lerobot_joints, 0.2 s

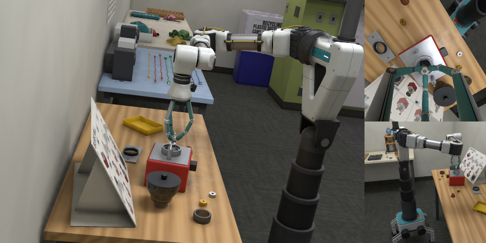R joints 80 35 -87 114 80 -91 -23, 519 -74 174, 0 0 -100, -20 98 0, 16, tips 0 -15 199, 12 7 199, -12 7 199. Torso joints 404. Base. Camera 923 1397 772, -26 -91 -33, -96 23 14
{"j1.pos": 79.5, "j2.pos": 35.4, "j3.pos": -87.1, "j4.pos": 114.3, "j5.pos": 80.0, "j6.pos": -90.8, "j7.pos": -22.8, "grip.pos": 9, "thumb_x.pos": 0.0, "thumb_y.pos": -15.5, "thumb_z.pos": 199.1, "index_x.pos": 12.0, "index_y.pos": 6.6, "index_z.pos": 199.1, "middle_x.pos": -12.5, "middle_y.pos": 7.2, "middle_z.pos": 199.0, "t1.pos": 404.1, "forward.pos": 0.0, "left.pos": 0.0, "turn_left.pos": 0.0}

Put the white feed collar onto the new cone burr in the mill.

{"j1.pos": 78.5, "j2.pos": 35.5, "j3.pos": -87.7, "j4.pos": 114.0, "j5.pos": 78.8, "j6.pos": -90.0, "j7.pos": -23.0, "grip.pos": 1, "thumb_x.pos": 0.0, "thumb_y.pos": -2.2, "thumb_z.pos": 194.9, "index_x.pos": -3.5, "index_y.pos": -5.7, "index_z.pos": 192.1, "middle_x.pos": 3.5, "middle_y.pos": -4.3, "middle_z.pos": 192.1, "t1.pos": 404.1, "forward.pos": 0.0, "left.pos": -0.1, "turn_left.pos": 0.0}
